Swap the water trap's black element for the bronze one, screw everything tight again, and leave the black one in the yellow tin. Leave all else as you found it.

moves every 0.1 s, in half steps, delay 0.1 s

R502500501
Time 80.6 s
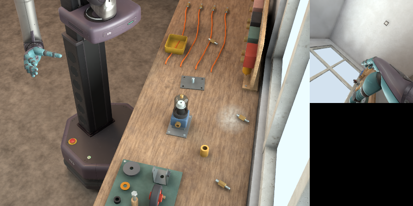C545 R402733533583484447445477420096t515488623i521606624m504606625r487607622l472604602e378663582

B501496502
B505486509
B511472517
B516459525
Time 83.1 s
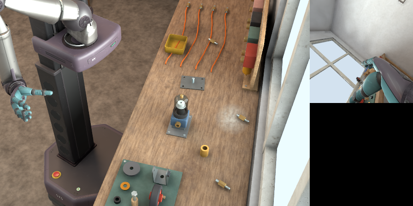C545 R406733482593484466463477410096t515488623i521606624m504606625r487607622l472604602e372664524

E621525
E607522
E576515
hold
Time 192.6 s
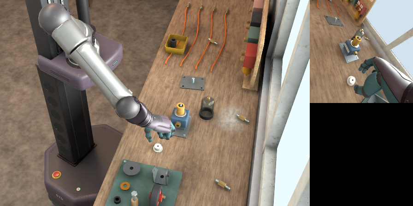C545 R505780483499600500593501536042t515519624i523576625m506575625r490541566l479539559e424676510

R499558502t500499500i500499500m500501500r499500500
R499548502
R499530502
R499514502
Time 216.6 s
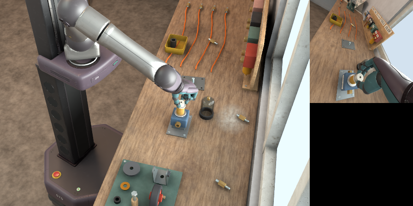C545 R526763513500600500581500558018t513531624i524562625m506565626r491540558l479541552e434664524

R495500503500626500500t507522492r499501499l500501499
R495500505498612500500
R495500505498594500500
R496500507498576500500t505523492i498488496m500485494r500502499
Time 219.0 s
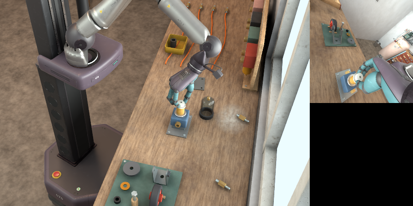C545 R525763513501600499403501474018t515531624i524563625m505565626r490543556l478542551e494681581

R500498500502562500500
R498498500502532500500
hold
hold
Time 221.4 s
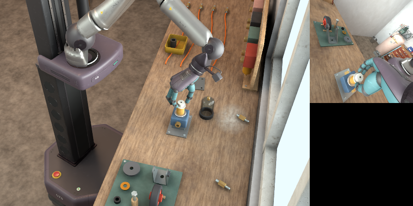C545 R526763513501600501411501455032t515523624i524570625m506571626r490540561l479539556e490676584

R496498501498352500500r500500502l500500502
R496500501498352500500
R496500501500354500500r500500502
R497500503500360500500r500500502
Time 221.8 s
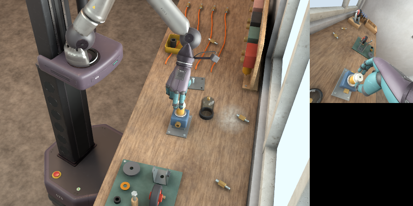C545 R525762513500600501476501403032t515523624i524570625m506570625r490540564l478539559e472662589

R496498501500378498500
R496498501500398498500
R496498499500416498500
R498496499500432498500
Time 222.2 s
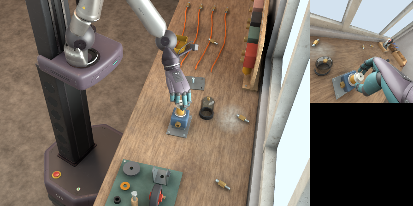C545 R525763514499600501554502416032t515523624i524570625m506571625r490540566l478540559e454652574

R497496497500444498500e455490433
R498496499500450498500
R496498499500452498500
R496498499500452498500e458500430
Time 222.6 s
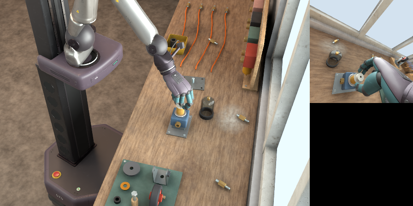C545 R525763513499600501577501436032t515523624i524570625m506571625r490540566l478540559e448651565

R495498497500452500500
R498498499500452500500e465508434
R498498499500442500500e463514425
R498498500500428500500
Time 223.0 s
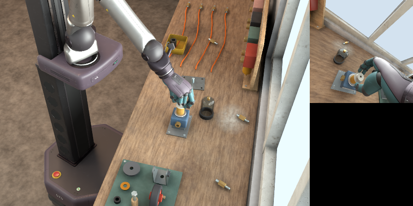C545 R525763513499600500593501463032t515523624i524570625m506571625r490540566l478540559e440652551

R498498499500412498500
R500498498501392498500e467548382
R499496496501374498500
R498498499502362500500
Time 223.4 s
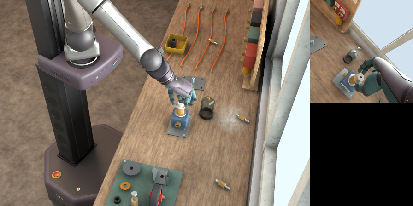C545 R525763513499600500600501507032t515523624i524570625m506571625r490540566l478540559e435656537

R498500499500356500500
R496502499500354500500
R498502499500352500500
R496502499499352502500
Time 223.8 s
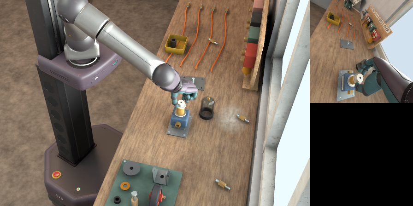C545 R525762513501600500554500584032t515523624i524570625m506571625r490540566l478540559e441673514

R498502500499352502500
R498502500497352503500
R499502502499360502500
R499502502497386505500
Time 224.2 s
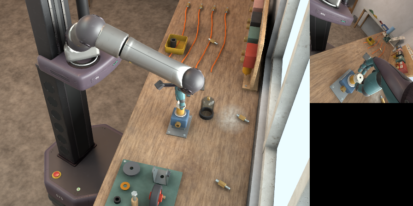C545 R525762513502600500481500598032t515523624i524570625m506571625r490540566l478540559e453683510

R500500502497418505500
R500500500497456503500
hold
hold
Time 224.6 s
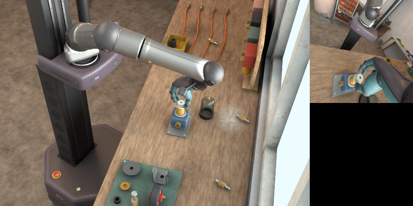C545 R526762513501600500431500573032t515523624i524570625m506571625r490540566l478540559e464688511

hold
hold
Rt500502500i500498500m500498500
Rt500510500i500495500m500490500
R496500501500504500500
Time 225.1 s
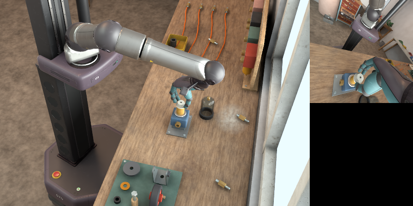C545 R526763513500600500431500572028t515526624i524568625m506568625r490540566l478540559e464688512

R496500501500510500500t500504500i500495500m500495500
R496500501500526500500t500498500i500495500m500501500
R498500500500546500500t500501500i500499500m500499500
R498500500500580500500t502515496i499495498m500493498r500500499l501500499
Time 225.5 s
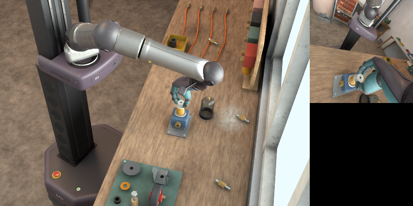C545 R525763513500600500437500578021t515527625i524563626m506564625r490540566l478540559e463688511

R498500500500610498500t503528490i498490496m500488495r500500497l500500497
R496500499500632498500t504534486i498486495m499484493l501500497
R496500499501640498500t504533486i498486495r500500497
R494498501502642500500t504533486i498485495m499484493r500500497l501501498
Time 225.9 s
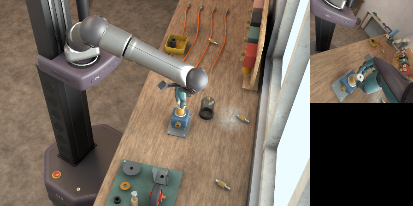C545 R526763513500600499495501600017t514531624i524563625m506562625r490540563l479540556e453683510

R496498501502640500500t505531487l500500498
R496498501500640500500t505529488i497486495m500486494r500500497l500500498
R497500503500640498500t505527489i497488496m500487494r500500497l500500498
R495500503500640498500t504525491i498489496m500488495l500501498
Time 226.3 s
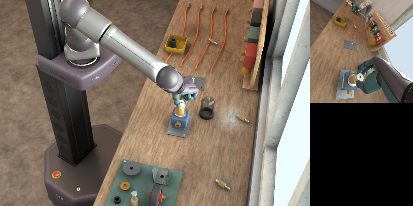C545 R525763513499600500570501571016t514531624i524563625m506562625r490540560l479540554e438670517

R495500503500636500500t504523491i499490496m499489495r500501498l500501498
R495500503500622500500t503522492i499490497r500501498l500501498
R495500503498610500500t503521493m499489496
R497500503498590500500t503523492r499501499l500501499
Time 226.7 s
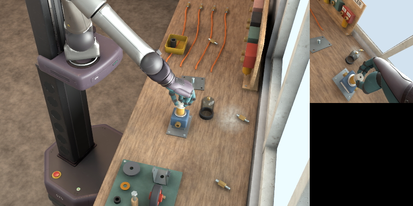C545 R525763513499600501600501502017t515531624i524563625m505562625r490541557l478541552e435657536

R497500503498574500500i498488496m500488495
R497500503500560500500r500502499e538484581
R497500503500554500500t503522492
R497500503500550500500i497489496m500489495
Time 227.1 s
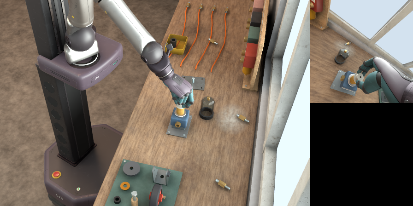C545 R525763513499600501589501455017t515531624i525563625m506562625r490542556l478542551e443652556

R497500503500548500500e541496574
R497500503500548500500
R497500503500552500500e542504570
R497500505500556502500t503524491i498487496m500488495e542508570
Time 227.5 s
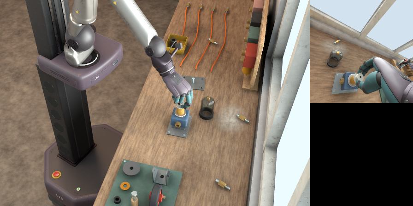C545 R525763513500600501573501431017t515531624i523564625m506562625r490543556l478542551e450651568

R497500503499560502500t503525491m500487495
R499500502499578502500t503525490e556522577
R499500502499600502500
R499500502500620500500t503524491
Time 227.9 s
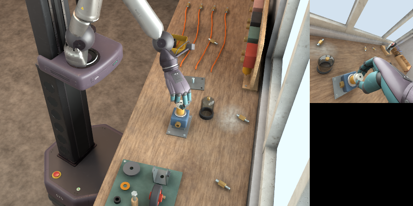C545 R525763513500600501544501410017t515531624i523564625m507563625r490543556l478542551e456653577

R499500502500632500500
R499500502500638500500
R499500502500640502500
R499500502500640502500t503523492i499488496m499488495
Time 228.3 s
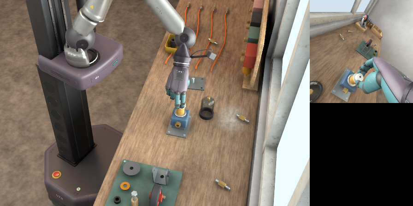C545 R525763513501600500459501409017t515531624i523563625m507562625r490543556l478542551e476665589

R498500500500640502500t502522492i499489496m499489495
R498500500502640500500
R498500500502638500500
R498500500502618500500
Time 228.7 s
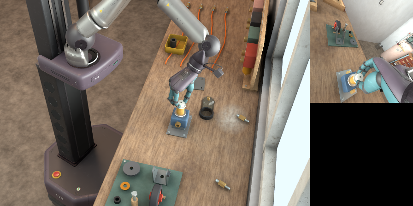C545 R526763513501600499405501468017t515531624i524563625m506562625r490543556l478542551e492679583

R498500500502592501500
R496498501502556501500
Rt503523491
hold
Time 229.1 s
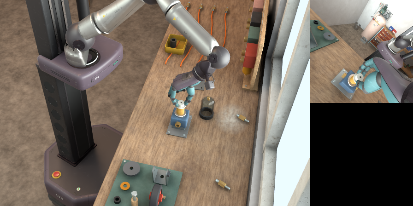C545 R526763513500600500400500509017t515531624i524563625m506562625r490543556l478542551e497685576

hold
Rt502521493i498490497m499490496
R496498501500496500500t501509498i499496499m500496499
R496498501500488500500t500499500i500501500m500501500
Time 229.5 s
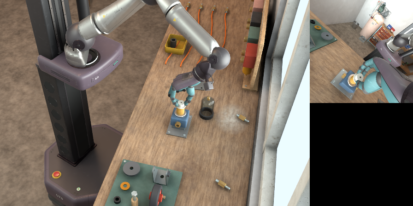C545 R526763513500600500400500510017t515531624i524563625m506562625r490543556l478542551e497685576

R497498503500476500500t500497500i500503500m500503500
R498498500500454500500t500496500i500505500m500505500
R498498500500432500500t499494500i500507500m500507500r500500503l501498502
R498498500500402498500i500504500r500499504l500499503
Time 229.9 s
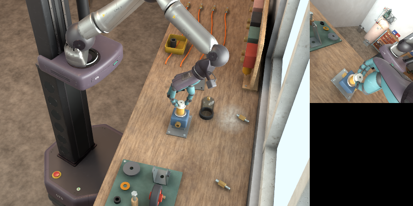C545 R526763513500600500400500493025t515527624i524567625m506566625r490543556l478542551e496683578

R496498501500378500500t500497500r500498507l501498506
R496498501500360500500l500500504
R496498501498354500500r499500503l500499502
R498498500498352500500r500500502l500500502
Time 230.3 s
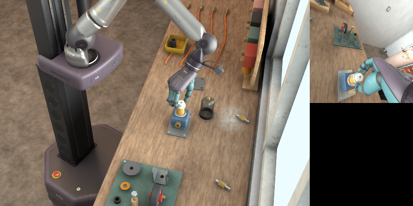C545 R525763513500600501429501430032t515523624i524570625m506570625r490541563l479540556e486673587

R498498500498352500500r500500502
R496498501500354500500
R496500501500358498500r500500502l500500501
R496500501500378498500t500501500r500499501
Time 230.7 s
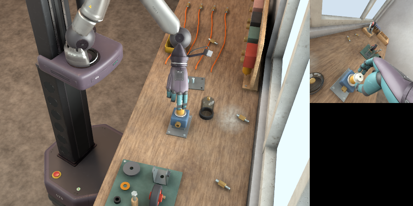C545 R525763513499600501507501400033t515523624i524570625m506570625r490541565l478540558e468660588

R496498501500398498500
R498496500500416498500l501499501
R498496499500430498500e446482423
R497496497500442498500
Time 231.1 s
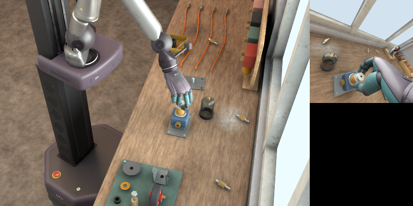C545 R525763514499600501563502422032t515524624i524570625m506571625r490540566l479539559e454653574

R495496497500450498500
R495496497500454498500e459498432
R496496499500454498500
R498498499500452500500
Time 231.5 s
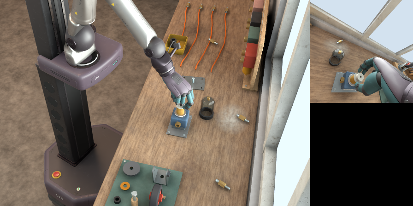C545 R525763513499600501583501444032t515524624i524570625m506570625r490540566l479539559e447651562

R498498499500450500500e462508429
R498498499500442500500e463514425
R498498500500428500500
R498498500500412498500e461532398
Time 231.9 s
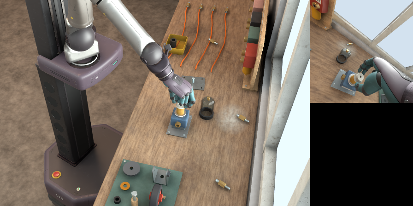C545 R525763513499600500596501472032t515524624i524570625m506570625r490540566l479539559e440652550

R498498499500392498500
R500498498501374498500
R500498498502362500500
R497500497500356500500
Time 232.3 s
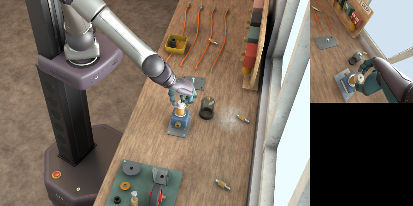C545 R525762513500600500589500545032t515524624i524570625m506570625r490540566l479539559e435662527

R495502497500352500500
R496502499500352500500
R498502499500352502500
R498502500499352502500
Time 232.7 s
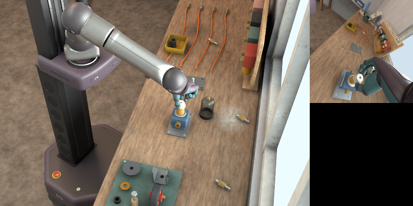C545 R525762513501600500524500597032t515524624i524570625m506570625r490540566l479539559e444677511

R498502500497352503500
R499502502497360503500
R499502502497386503500
R499502502497418505500
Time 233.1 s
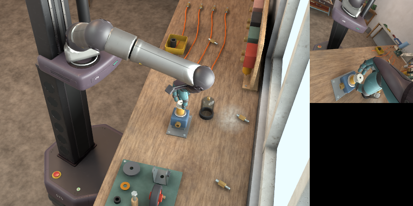C545 R525762513502600500452500588032t515524624i524570625m506570625r490540566l479539559e457686509

R498500500497456503500
R498500500499480502500
hold
hold
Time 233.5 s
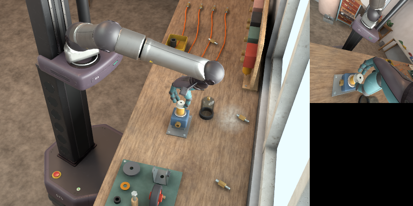C545 R525763513501600500430500572032t515524624i524570625m506570625r490540566l479539559e464688511

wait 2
R498500500500502500500t500502500i500499500m500498500
Rt500505500i500490500m500490500
R498500500500506500500m500494500
R498498500500512500500t500504500i499496500m500495500
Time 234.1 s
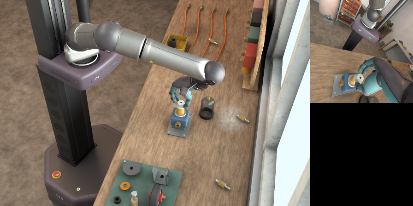C545 R525763513500600500431500572027t515525624i524568625m506567625r490540566l479539559e464688511

R498500500500526500500t500501500m500499499
R500500500500546498500t501513496i499495498m500493497r500500499l500500499
R498500500500580498500t502526491i498488496m499487494r500500497l500500497
R498500499500608498500t504534486i498483494m499482492
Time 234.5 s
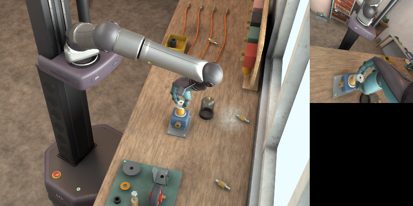C545 R525763513500600500441500580022t515528624i524563625m506566625r490540566l479539559e462688511

R496500499500628500500t503532486m499481492r500500497l501500497
R496500499500636500500r500500497l501501497
R496500499500638500500i497486495m500480492r500500497
R496500501500638500500r500500497l500500498
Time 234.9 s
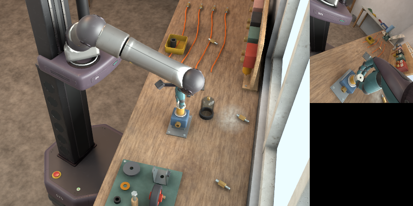C545 R525763513500600500504500600018t515530624i525560624m505566625r490540562l479539556e449681510

R496500501500638500500m500480491r500500497l500500498
R496500501498638500500t504529487i497487495l500500498
R496500501498638500500t503528489m500481492r500501498l500501498
R496500501498634500500t503526489i497488495
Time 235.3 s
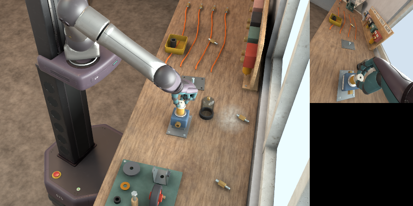C545 R525763513499600501575500566018t515531624i524561625m505566626r491540559l479540553e436667520

R496500501498626500500t503526490i497488496m500482493l500501499
R494502501498614500500i498489496r499501499l500501499
R494500501498596500500
R494500501500578500500
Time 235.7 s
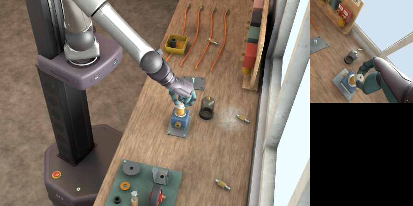C545 R525763513500600500599500489018t516531624i524561625m505566626r490541557l478541551e438654545

R494500501500564500500t502525491i497488496r500502499l500501500
R494500501500556502500e543488582
R494500501500550502500
R494500501500548502500
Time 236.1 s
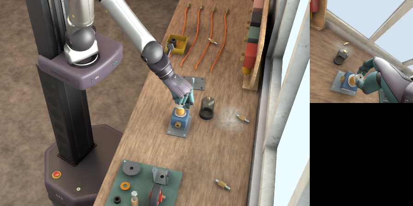C545 R525763513500600500589500455018t516531624i523562625m505566626r490542556l478542551e443651556

R494500501500548502500t501523491m501483492e543502576
R495500503500550502500
R495500503500552502500e541510568
R495500503500556502500
